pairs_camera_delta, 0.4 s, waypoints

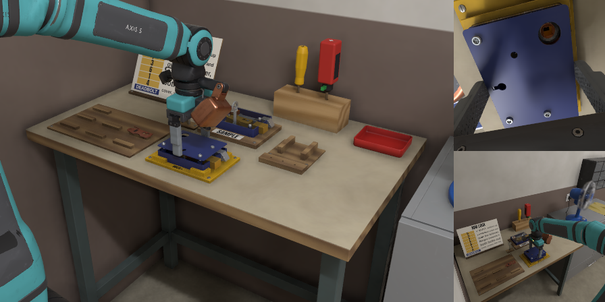R -80 -23 1173, 0 88 48, 55 -40 73, 96. Camera 582, 0 -88 -47

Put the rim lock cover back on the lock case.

position x=+0 y=+5 z=+2 grip=-6
